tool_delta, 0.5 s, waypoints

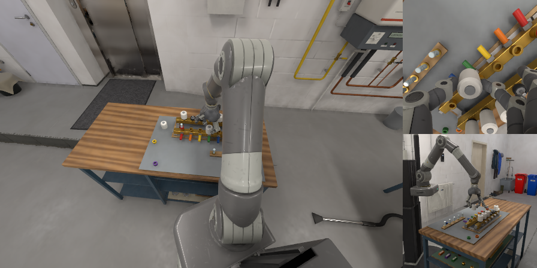R 49 711 627, -1 100 1, -59 -1 80, 36, tips 0 -31 175, 30 94 176, 0 28 177, -30 101 174. Base. Head -22 51. Camera 861, 0 77 63, 100 0 0

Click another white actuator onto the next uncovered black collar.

R458624505498499521485t500522493i500500500m500467487r500507496 B500500500
